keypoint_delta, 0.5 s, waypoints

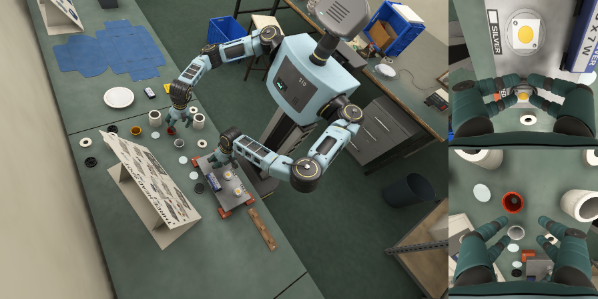R -49 842 629, 0 100 -1, 86 1 51, 46, tips 19 -31 131, 19 31 131, -19 31 131, -19 -31 131. L 161 903 479, 0 100 0, -86 0 -52, 8, tips 19 13 107, 19 -12 107, -19 -16 109, -19 17 109. Base. Camera 944, 17 84 52, 98 -19 0

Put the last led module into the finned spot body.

R500500499496500499504500503t500499500r500500500 L500500500482501489518501511t500510502i500489502m500493500r500506500 B500501500
